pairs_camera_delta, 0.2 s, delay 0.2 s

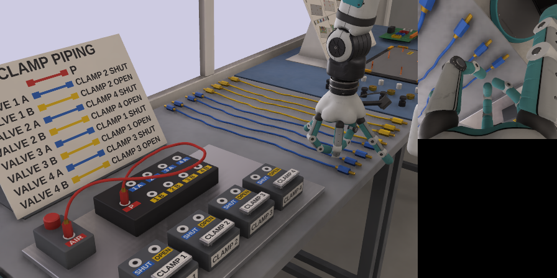R 287 32 1087, 1 89 45, -76 30 -58, 18, tips 0 -17 133, 111 -36 131, 10 14 133, -10 14 133, -110 -36 132. Base. Camera 558, -1 -89 -45

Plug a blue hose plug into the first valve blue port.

position x=-1 y=+9 z=+1 rotation rx=+0.0 ry=-2.0 rz=-1.1 grip=+1 thumb thumb_x=+0 thumb_y=-1 thumb_z=+0 index index_x=+3 index_y=-1 index_z=-3 middle middle_x=+0 middle_y=+0 middle_z=+0 ring ring_x=+0 ring_y=+0 ring_z=+0 little little_x=-3 little_y=-1 little_z=-3 | base forward=+0 left=+0 turn_left=+0.0
